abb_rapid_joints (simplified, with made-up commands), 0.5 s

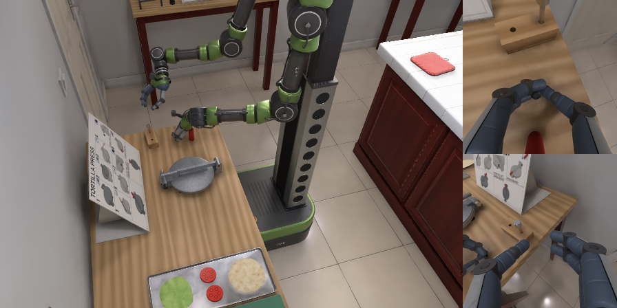R joints 14 11 74 63 -98 13, 601 -148 989, 61 56 -56, 68 -73 1, 31, tips 0 -25 146, 12 24 147, -12 24 147. L joints -19 -2 85 49 -62 58, 512 -14 904, 52 -22 -83, -38 -92 0, 1, tips 0 9 144, 12 0 143, -12 -18 147. Torso joints 802. Base. Camera 640 1238 2133, -20 -64 -74, -96 28 2
T_ROB_R: MoveAbsJ [13.6,10.6,74.3,63.3,-98.3,13.1], v10, fine, tool0;
T_ROB_R: g_MoveTo 31.3;
T_ROB_R: Set_thumb [0.0,-24.7,145.7];
T_ROB_R: Set_index [11.5,23.7,146.6];
T_ROB_R: Set_middle [-11.5,23.6,146.5];
T_ROB_L: MoveAbsJ [-19.5,-1.8,84.8,49.0,-61.8,58.3], v10, fine, tool0;
T_ROB_L: g_MoveTo 0.8;
T_ROB_L: Set_thumb [0.0,9.1,143.7];
T_ROB_L: Set_index [11.5,0.4,142.6];
T_ROB_L: Set_middle [-11.5,-18.0,146.9];
Set_torso [802.2];
Set_base [0.0,0.0,0.0];

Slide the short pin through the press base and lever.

T_ROB_R: MoveAbsJ [5.4,11.2,70.9,63.7,-93.4,12.7], v150, fine, tool0;
T_ROB_R: g_MoveTo 31.7;
T_ROB_R: Set_thumb [0.0,-24.8,145.7];
T_ROB_R: Set_index [11.5,23.3,146.4];
T_ROB_R: Set_middle [-11.5,23.4,146.9];
T_ROB_L: MoveAbsJ [-8.8,-6.0,100.0,54.0,-73.9,80.7], v200, fine, tool0;
T_ROB_L: g_MoveTo 0.0;
T_ROB_L: Set_thumb [0.0,4.6,143.0];
T_ROB_L: Set_index [11.5,-1.4,144.1];
T_ROB_L: Set_middle [-11.5,-6.1,143.2];
Set_base [-0.1,0.1,0.0];
